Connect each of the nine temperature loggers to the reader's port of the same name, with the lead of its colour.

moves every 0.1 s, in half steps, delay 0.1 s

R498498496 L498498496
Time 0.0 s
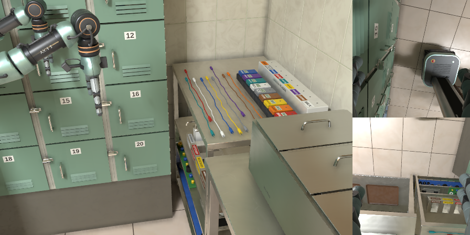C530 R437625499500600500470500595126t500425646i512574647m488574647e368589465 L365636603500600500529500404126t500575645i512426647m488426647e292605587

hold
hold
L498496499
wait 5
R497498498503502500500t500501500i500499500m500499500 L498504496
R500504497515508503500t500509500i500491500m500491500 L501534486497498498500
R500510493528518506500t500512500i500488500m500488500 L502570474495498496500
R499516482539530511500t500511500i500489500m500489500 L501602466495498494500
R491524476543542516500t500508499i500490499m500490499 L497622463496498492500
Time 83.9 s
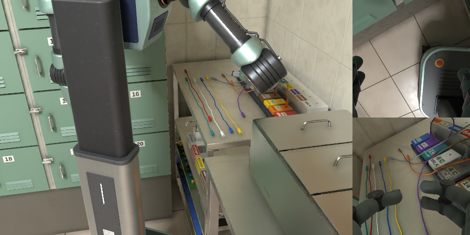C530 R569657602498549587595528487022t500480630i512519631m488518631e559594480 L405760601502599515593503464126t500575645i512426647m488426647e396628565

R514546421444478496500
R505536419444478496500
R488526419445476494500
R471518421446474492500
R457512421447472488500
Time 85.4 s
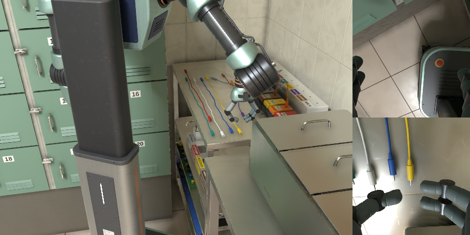C530 R559678553501600494599500517022t500480630i512519631m488518631e553600480 L405760601502599515593503464126t500575645i512426647m488426647e396628565

hold
R496498502
hold
hold
hold
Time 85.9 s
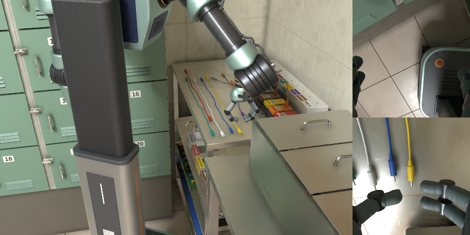C530 R558678554501600494599500517022t500480630i512519631m488518631e553600480 L405760601502599515593503464126t500575645i512426647m488426647e396628565

R497534515494500518500
R493564530492498534500
R493556527495498526500
R497532510
R498516499
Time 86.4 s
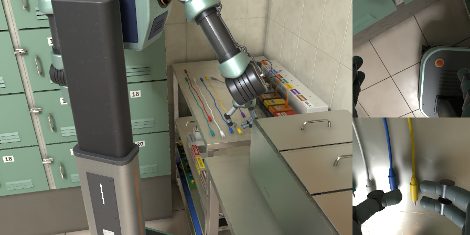C530 R557688558484598490597517517022t500480630i512519631m488518631e547611489 L405760601502599515593503464126t500575645i512426647m488426647e396628565

R498508496t500504500i500496500m500496500
R497504498t500505500i500495500m500495500
R498502499i500495500m500495500
R500502500t500504500i500495500m500495500
R500502500t500503500i500495500m500495500
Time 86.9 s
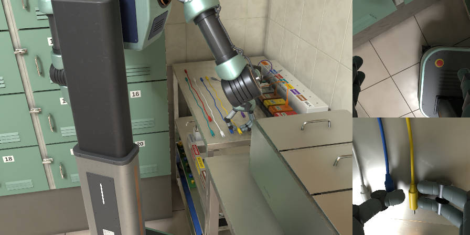C530 R557691558484598490597517517013t500485630i512514631m488514631e545612490 L405760601502599515593503464126t500575645i512426647m488426647e396628565

R497502500t500503500i500495500m500495500
Rt500503500i500495500m500495500
Rt500499500i500495500m500500499
Rt500501499i500499499m500498499
Rt500504498i500497498m500496498
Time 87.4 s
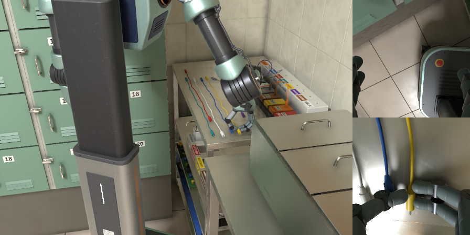C530 R557691558484598490597517517005t500487630i512509631m488510631e545613491 L405760601502599515593503464126t500575645i512426647m488426647e396628565

hold
Rt500504498
hold
R498496499t500505497i500497498m500495498
R498490499i500496498
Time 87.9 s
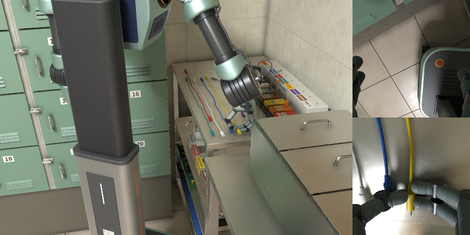C530 R557691558485598490597517517005t500487630i512508631m488510631e545613490 L405760601502599515593503464126t500575645i512426647m488426647e396628565

R500482500
R499474502t500506496i500495498m500494497
R499474504506502505500
R504482508519510514500t500508495i500495497m500493496
R504484508529516521500
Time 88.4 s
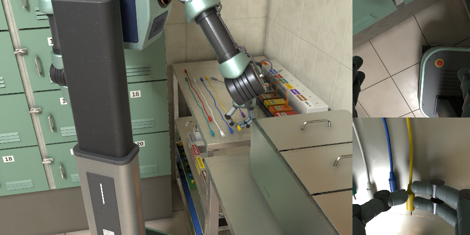C530 R557687559483598492597518517005t500487630i512508631m488510631e548610489 L405760601502599515593503464126t500575645i512426647m488426647e396628565

R502474507534522528500t500509495i500494497m500492496
R503464510536530529500
R505458516535538526500t500510494i500493496m500491495
R507458525535542521500
R506462532534542511500
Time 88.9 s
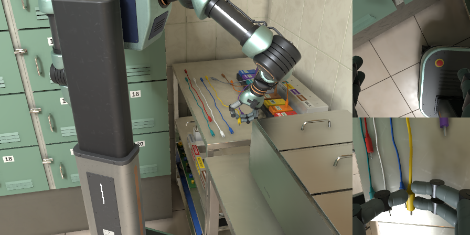C530 R558679562464589527593537502004t500487630i512508631m488510631e567585481 L405760601502599515593503464126t500575645i512426647m488426647e396628565

R507464538536542502500
R508462543539542494500
R508456546541542488500
R511448546543542485500
R521440543543544485500
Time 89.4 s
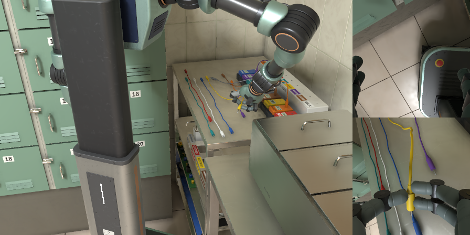C530 R561669574481572566589541481004t500487630i512508631m488510631e575568481 L405760601502599515593503464126t500575645i512426647m488426647e396628565

R534438538541544485500
R551438532537548483500
R566442529533552482500
R575452523527552483500
R582462521523554482500
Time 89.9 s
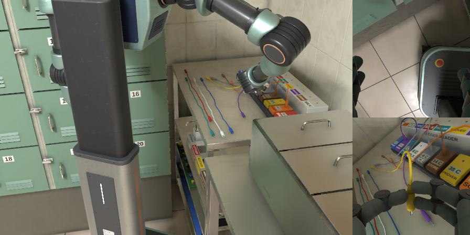C530 R574652584525544586581539457004t500487630i512508631m488510631e566576473 L405760601502599515593503464126t500575645i512426647m488426647e396628565

R588474523519556481500
R589490531513556480500
R585508540504556478500
R573530546493554480500
R557550544482554477500
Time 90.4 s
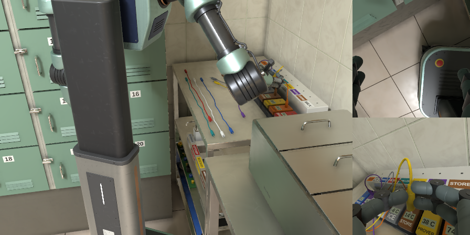C530 R599647591571523566558534426004t500487630i512508631m488510631e542607480 L405760601502599515593503464126t500575645i512426647m488426647e396628565

R537564530475552474500
R520562517470546473500
R508546509470538473500
R502534501478528479500
R500530497490514490500
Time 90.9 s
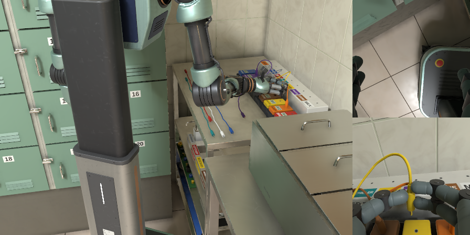C530 R610663598597511521521503402004t500488630i512508631m488510631e522627520 L405760601502599515593503464126t500575645i512426647m488426647e396628565

R501524496
R500512497500500500500
hold
hold
hold
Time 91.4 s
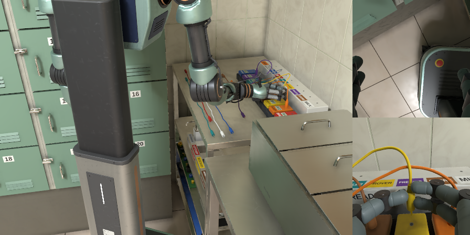C530 R610667598598509517517500402004t500488630i512508631m488510631e522627523 L405760601502599515593503464126t500575645i512426647m488426647e396628565

hold
R501498496
hold
hold
hold
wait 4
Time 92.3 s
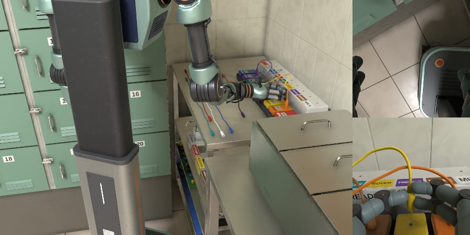C530 R610667598598509517517500402004t500487630i512508631m488510631e522627522 L405760601502599515593503464126t500575645i512426647m488426647e396628565

hold
R491506498499500502500
R486514499496500502500
R490514500
R500508500
R503508500
R502510497
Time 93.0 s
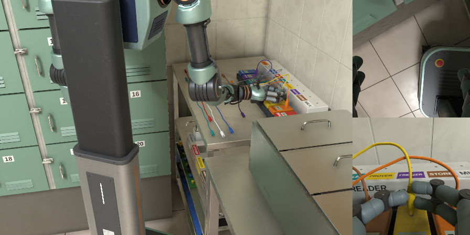C530 R608670598598510517517498402004t500487630i512508631m488510631e521627524 L405760601502599515593503464126t500575645i512426647m488426647e396628565

R500510497
R498512499
R498510499
hold
hold
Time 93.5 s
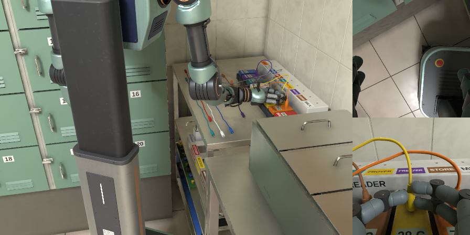C530 R609672598598510517517498402004t500488630i512508631m488510631e522627526 L405760601502599515593503464126t500575645i512426647m488426647e396628565

hold
R497514498
R494524498t500514491i500489494m500487493
R492532497t500516489i500487492m500485491
R492532497
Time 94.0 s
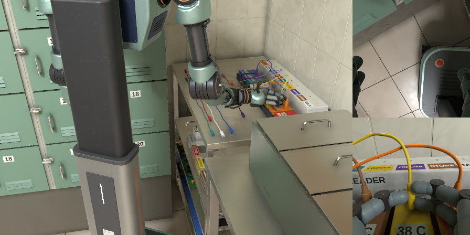C530 R608675598598508517517498402004t500488630i512508631m488510632e522627528 L405760601502599515593503464126t500575645i512426647m488426647e396628565

Rt500516488
R494526495
R498514496
R500502497
R500498497
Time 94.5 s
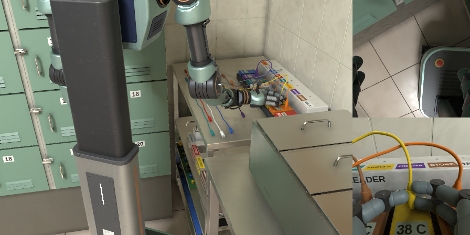C530 R608675598598509517517498402004t500488630i512508631m488510632e522627528 L405760601502599515593503464126t500575645i512426647m488426647e396628565

R500496497
hold
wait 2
R500498497t500516488i500486491m500484490
R497502498t500511492i500492494m500490493
Rt500501497i500502498m500500497
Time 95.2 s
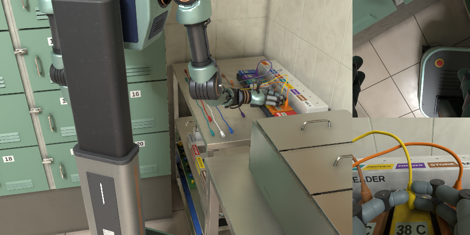C530 R608675598598510517517498402004t500488630i512508631m488510632e522627526 L405760601502599515593503464126t500575645i512426647m488426647e396628565

R500500497t500493499i500509499m500507499
Rt500492500i500511500m500509499
Rt500491502i500510501
R498498499t500496501i500505501
Rt500499500i500501500m500501500
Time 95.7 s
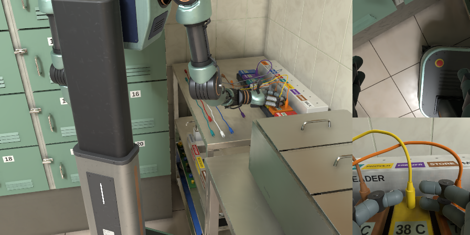C530 R608675598598510517517498402021t500480630i512518631m488518630e522627527 L405760601502599515593503464126t500575645i512426647m488426647e396628565

hold
hold
R488494496
R475488494
R464476491
R463464493503496500500
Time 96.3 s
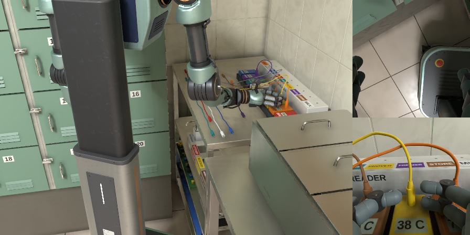C530 R606674597598510517517498402022t500480630i512519631m488519630e520628525 L405760601502599515593503464126t500575645i512426647m488426647e396628565

R472468491512480501500
R482476491520464503500
R483478490524450505500
R477476491519444501500
R471472489506442489500
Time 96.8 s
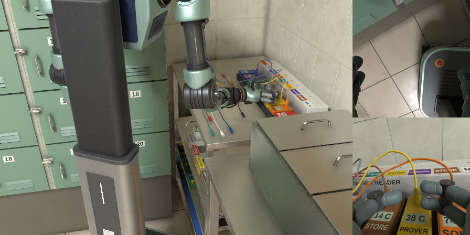C530 R597666596588508546545512412022t500480630i512519631m488518630e519625501 L405760601502599515593503464126t500575645i512426647m488426647e396628565

R466470489489444474500
R456474500472448454500
R450480510461454439500
R450486520452460430500
R451492529452464427500
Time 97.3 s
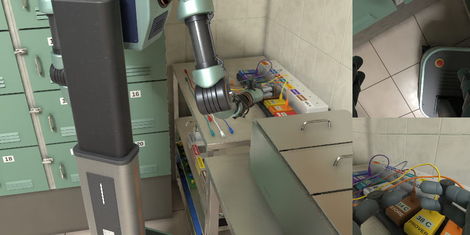C530 R587660596560499580578479441022t500480630i512519631m488518630e525619488 L405760601502599515593503464126t500575645i512426647m488426647e396628565

R453498533449466428500
R461504533445470430500
R471510533443470433500
R475514534440468436500
R481514529440468440500
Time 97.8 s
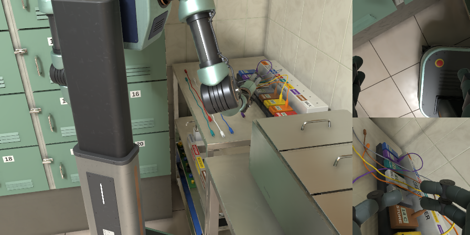C530 R575661605535512593551415492022t500480630i512519631m488518630e530616486 L405760601502599515593503464126t500575645i512426647m488426647e396628565

R485514521442470444500
R488514513440468446500
R488514509436464445500
R490514503435460447500
R492514497434456449500
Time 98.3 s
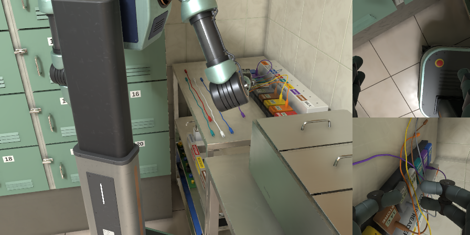C530 R571666611523549584494414551022t500480630i512519631m488518630e536615488 L405760601502599515593503464126t500575645i512426647m488426647e396628565

R495512496434452451500
R498508496433450453500
R498504496432444460500
R495502496433442470500
R495498496434436481500
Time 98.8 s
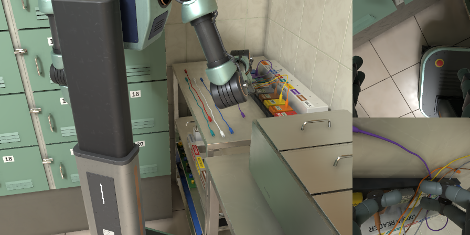C530 R570670610521582553436471571022t500480630i512519631m488518630e538620502 L405760601502599515593503464126t500575645i512426647m488426647e396628565

R495494496436430490500
R496490495444432501500
R499486492454440511500
R500486493470460510500
R499492494486484505500
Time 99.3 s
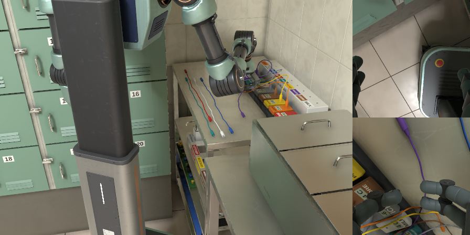C530 R570669608506599512403503525022t500480630i512519631m488518630e540622526 L405760601502599515593503464126t500575645i512426647m488426647e396628565

hold
R498498496
hold
hold
hold
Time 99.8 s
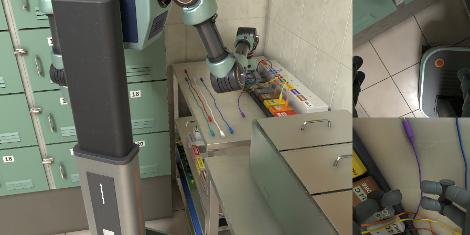C530 R570668607503600507402502518022t500480630i512519631m488518630e540622530 L405760601502599515593503464126t500575645i512426647m488426647e396628565

R500500500
hold
hold
hold
B501501507
B504503521
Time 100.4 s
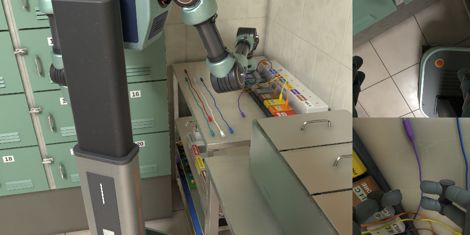C530 R569668608503600507402502518022t500480630i512519631m488518630e540622530 L404760601502599515594503465126t500575645i512426647m488426647e395628565

B508506539
B510509552
B511510560
B511510559
B510508552
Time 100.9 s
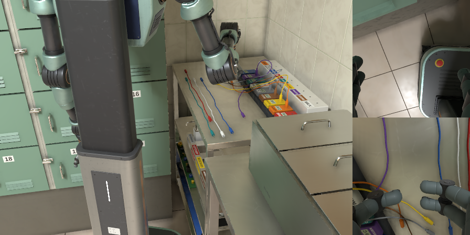C530 R552669633502600507400502501022t500480630i512519631m488518630e537622549 L391760599499599515598503481126t500575645i512426647m488426647e389628562

B507506538
B503503521
B502498511
B506491519
B512484536
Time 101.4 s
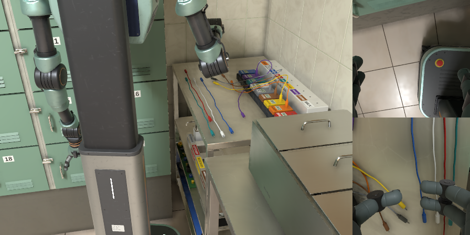C530 R538668648502600508401503489022t500480630i512519631m488518630e533622566 L383760595498599516600503493126t500575645i512426647m488426647e384628557

B517478551
R502504507 B520475559
B520476558
B517479551
B512484538
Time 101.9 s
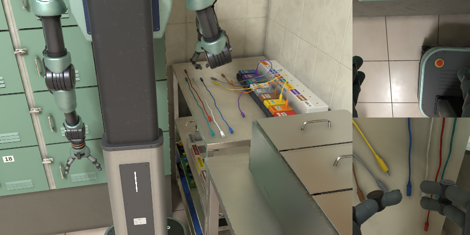C530 R528669673500600507404502471022t500480630i512519631m488518630e537622588 L385760592495599514599504512126t500575645i512426647m488426647e392628555

B506492519
hold
hold
hold
hold
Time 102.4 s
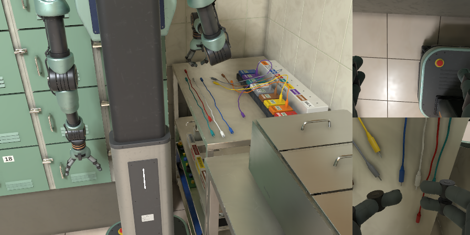C530 R524668678500600508406502466022t500480630i512519631m488518630e538622597 L385760590494599514599503517126t500575645i512426647m488426647e395628554

hold
hold
hold
hold
R506516512500510500500
